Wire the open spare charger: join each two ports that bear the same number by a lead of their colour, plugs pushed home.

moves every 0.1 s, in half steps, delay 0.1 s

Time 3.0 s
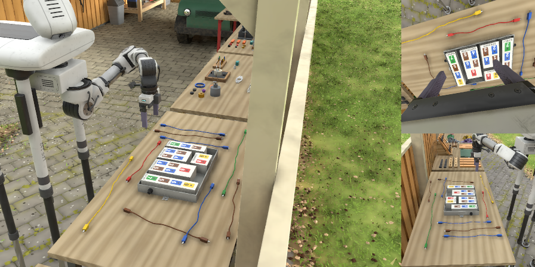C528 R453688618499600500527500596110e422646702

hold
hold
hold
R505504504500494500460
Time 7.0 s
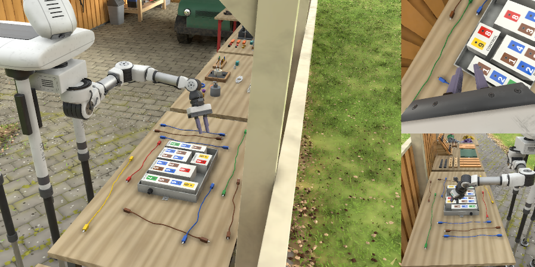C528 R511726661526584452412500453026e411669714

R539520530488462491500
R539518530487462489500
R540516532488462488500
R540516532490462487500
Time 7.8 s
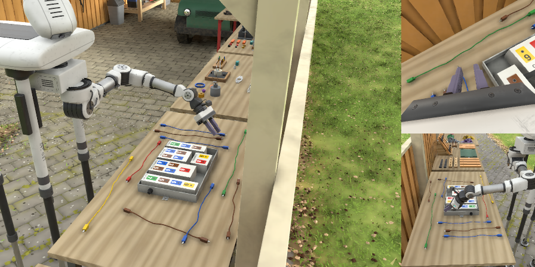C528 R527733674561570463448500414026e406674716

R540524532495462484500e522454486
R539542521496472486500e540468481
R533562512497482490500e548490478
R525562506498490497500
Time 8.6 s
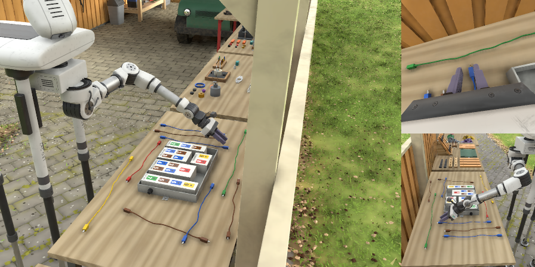C528 R538748679575562478472500404026e416670711

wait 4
R501500502
hold
hold
hold
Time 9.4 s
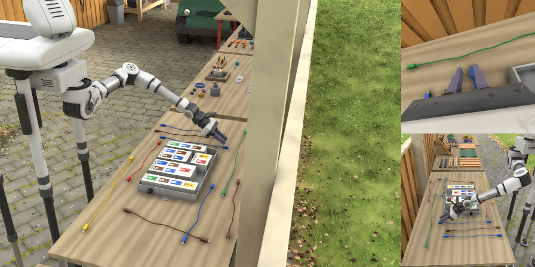C528 R538748680575562478472500404026e416670711

R503512493500498500500
R505524490502496499500
R508534490
R506532499
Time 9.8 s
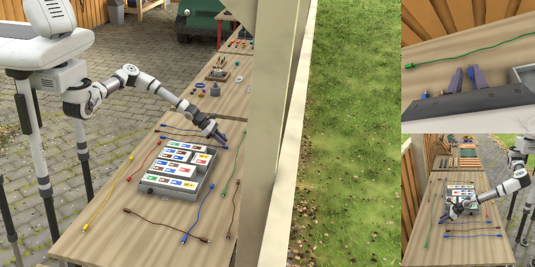C528 R538750678576562479473500404026e416674712

R503522501
hold
hold
R499500498500500500474
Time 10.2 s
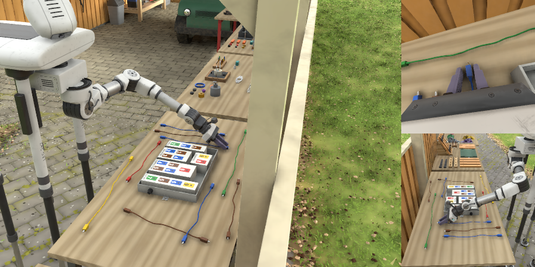C528 R539755678576562479473501404026e416679712

hold
hold
hold
hold
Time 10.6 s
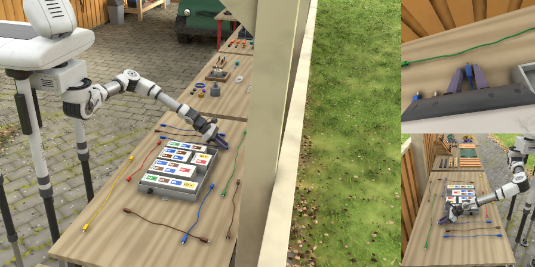C528 R539755678576562479473501404026e416679712

hold
hold
hold
R500496500
R500484500
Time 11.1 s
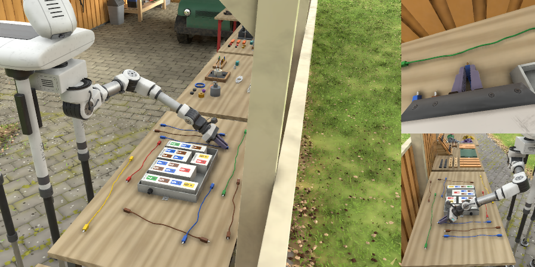C528 R539755678576562479473501404012e416679712

R499466498
R491444494501496509500e502438496
R480428486504492518500e502412492
R468438478505488527500e508404483
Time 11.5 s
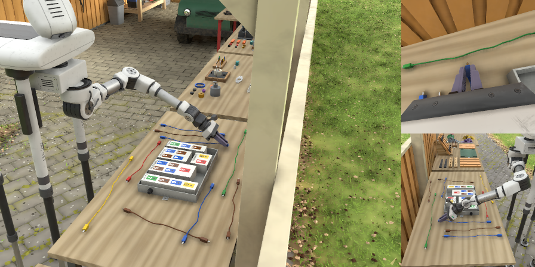C528 R538749678575563480474500403012e416674712

R458460474506486534500e513418478
R457476472507486538500
R456478470507486538500
R456478473506484536500e519456474
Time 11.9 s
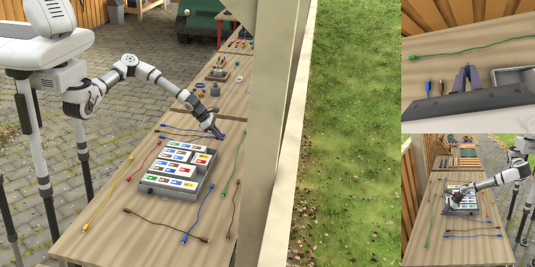C528 R531739673561579489483500401012e418657708

R453480473504484537500e516480483
R454484474502484538500e518488484
R453486473502484538500e519496486
R451488474501484537500e520504488
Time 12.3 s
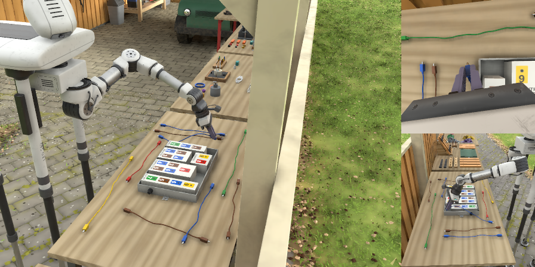C528 R521735668539592497494500400012e421651704

R449492475500484538500e520504488
R449494475499482536500e524494481
R449496475499482536500e522490479
R447498471497482537500e524498481
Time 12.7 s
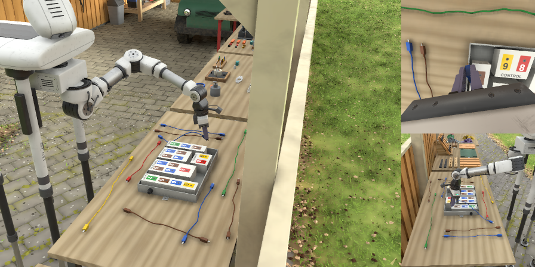C528 R512733663515599501505500400012e426650701

R448498473494482536500
R450498467494482536500
R452498464493482535500
R456496459493480535500
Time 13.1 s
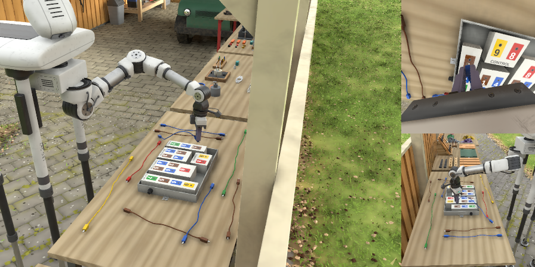C528 R501733657490599498518500402012e430650697

R457494456490480534500
R459492452490480534500
R460492450489480532500
R464492445488478533500
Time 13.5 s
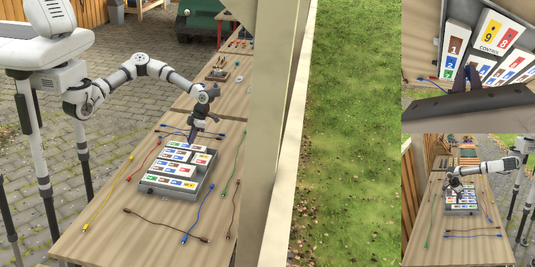C528 R492731648468594489531500405012e434653694

R466494444486478532500
R469504446487480529500
R473516456487484524500
R482528471490490515500
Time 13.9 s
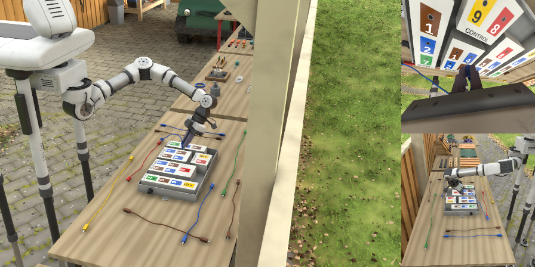C528 R485730637451584476545500411012e438657692

R493532488
R499522498
hold
hold
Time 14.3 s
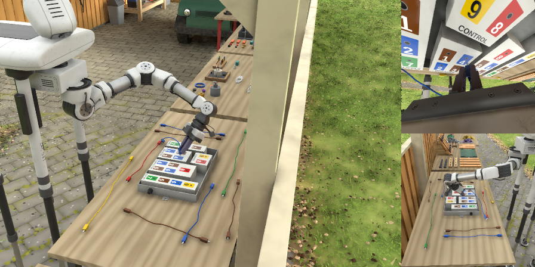C528 R483736633446579470549500413012e440663693

R500500500
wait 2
R500506500
R500518500
R501524502
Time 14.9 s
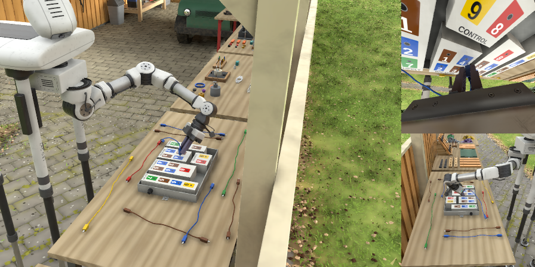C528 R483736633447579470549500413012e440663693

R501522502
R500516500
R500516500502500499500
R500516500
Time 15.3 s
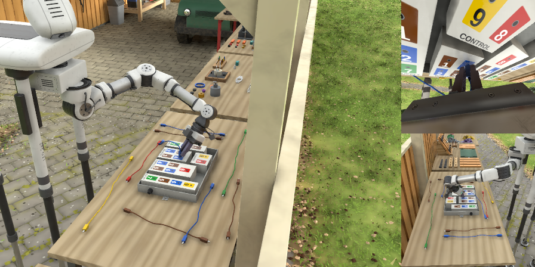C528 R483739633446579470549500413012e440665692

R500518500
R500516500
R500518500
R500520500
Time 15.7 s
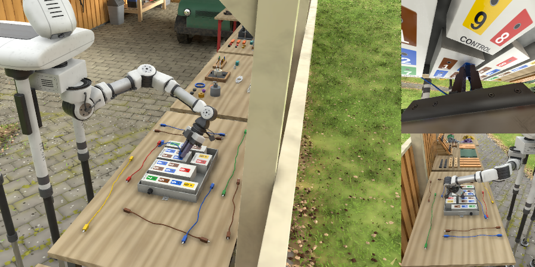C528 R483741633446579470549500413012e441666692

R500522500
hold
R500524500
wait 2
R500502500502500499500
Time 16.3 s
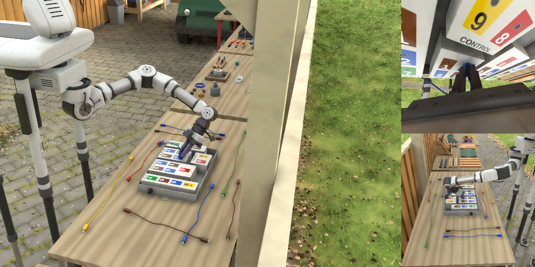C528 R483741633445578470548500413012e441666692

R500502500502500496514
hold
hold
hold
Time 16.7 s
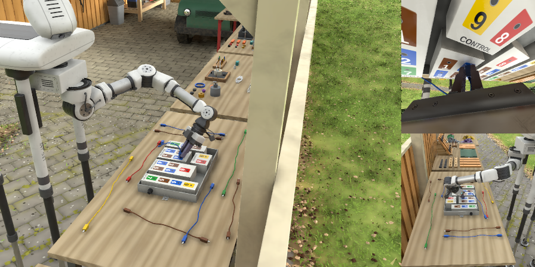C528 R483741633446579470548500413020e441666692

hold
hold
R501496502
R508486505
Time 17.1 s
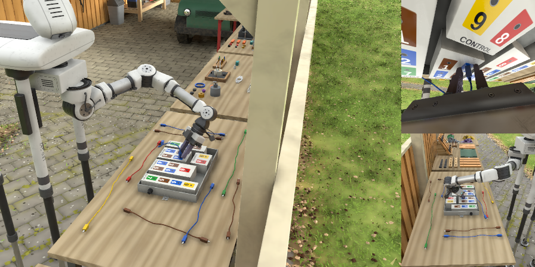C528 R483741633447579470548500412026e441666692

R516474511502498499500
R521460522504494495500
R518456533507490489500
R502470541512484481500
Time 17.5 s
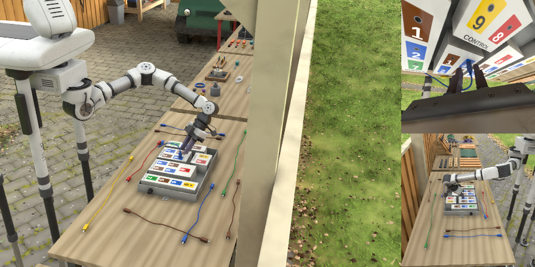C528 R486735636449581471551501414026e440663692

R484492543516480476500
R472504543518478472500
R470506544519476474500e426460543
R472506543520476476500e427484545
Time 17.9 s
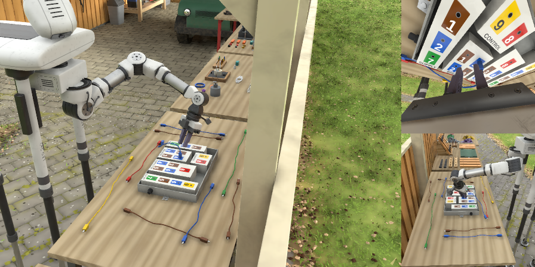C528 R483733645468591475562500422026e429653699

R472506543521476478500e431502544
R474506542523476477500e434500538
R475506543524476478500e439496530
R478508544524474481500e446494523
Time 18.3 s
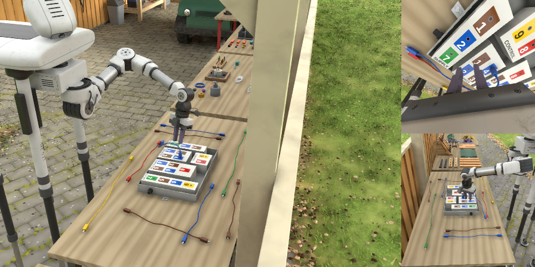C528 R478734653487598485575500434026e415651708

R479508546524474481500e451500520
R479508546526474482500e460500515
R478508544527476483500e464512517
R478508544528476485500e473500509
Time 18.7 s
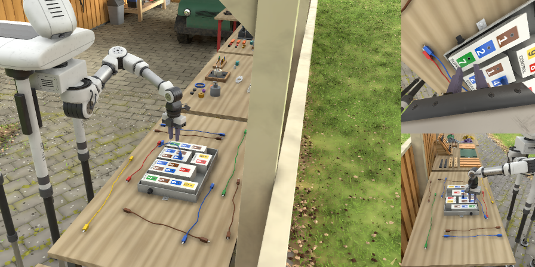C528 R473736662501600502586500448026e405650712

R477506542527474486500e478500506
R475504543528474488500e483502506
R475500543528474488500e488500503
R473498544530476488500e491510505
